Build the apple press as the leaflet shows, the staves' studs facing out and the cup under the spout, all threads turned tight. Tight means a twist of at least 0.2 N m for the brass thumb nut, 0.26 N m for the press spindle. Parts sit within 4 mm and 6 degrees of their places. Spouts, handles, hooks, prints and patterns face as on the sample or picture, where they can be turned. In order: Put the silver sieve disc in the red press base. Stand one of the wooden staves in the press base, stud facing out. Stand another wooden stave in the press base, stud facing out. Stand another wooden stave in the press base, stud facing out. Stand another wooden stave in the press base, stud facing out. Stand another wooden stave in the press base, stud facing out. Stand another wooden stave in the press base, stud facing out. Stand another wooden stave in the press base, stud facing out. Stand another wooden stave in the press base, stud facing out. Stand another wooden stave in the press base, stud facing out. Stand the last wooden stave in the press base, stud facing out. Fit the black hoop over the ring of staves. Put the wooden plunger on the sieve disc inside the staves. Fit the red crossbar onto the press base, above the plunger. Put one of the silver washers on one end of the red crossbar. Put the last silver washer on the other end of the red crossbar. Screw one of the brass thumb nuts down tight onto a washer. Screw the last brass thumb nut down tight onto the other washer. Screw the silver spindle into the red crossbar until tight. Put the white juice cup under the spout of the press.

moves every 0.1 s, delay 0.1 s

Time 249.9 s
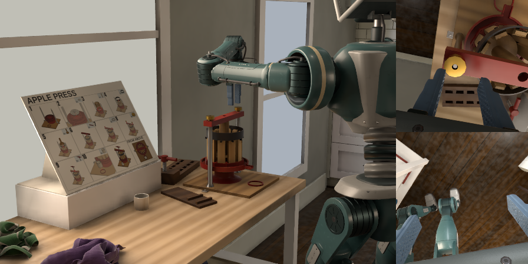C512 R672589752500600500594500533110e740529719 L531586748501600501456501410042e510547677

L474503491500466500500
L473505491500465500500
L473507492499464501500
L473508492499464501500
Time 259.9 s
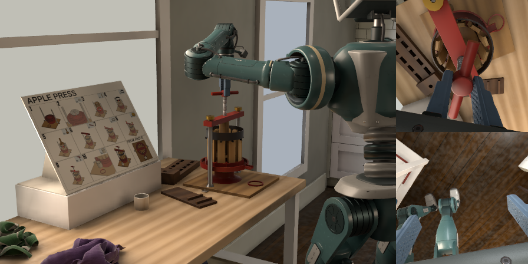C512 R672589752500600500594500533110e740529720 L524574728500600500520500402024e502540659

L502498501500556499500
L501498501500557499500
L501498501500556499500e501498502
L501498501500557499500
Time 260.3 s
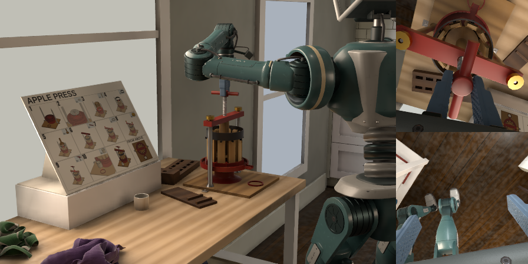C512 R672589752500600500594500533110e740529720 L524574728500600500452500412024e502541660

L501497501500556499500
L501497501500552498500
L501497501501534498500
L501497501501513499500
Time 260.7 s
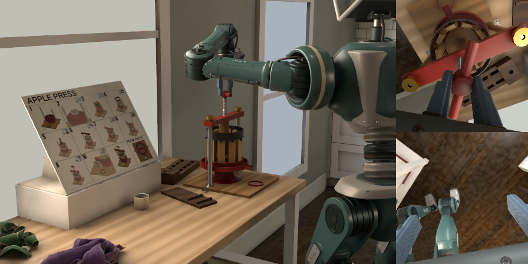C512 R672589752500600500594500533110e740529720 L524574728500600499404500472024e502541660

L501497501501503499500
hold
hold
L500499500500500500500
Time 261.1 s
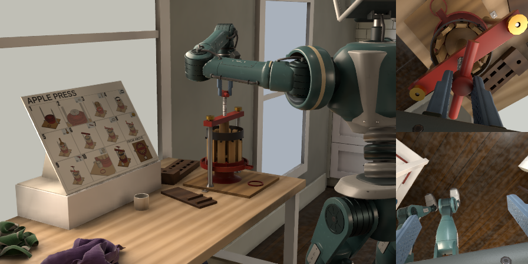C512 R672589752500600500594500533110e740529720 L524574728500600499401500484024e502541660

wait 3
L500500500500500500510
L500500500500500500508
hold
hold
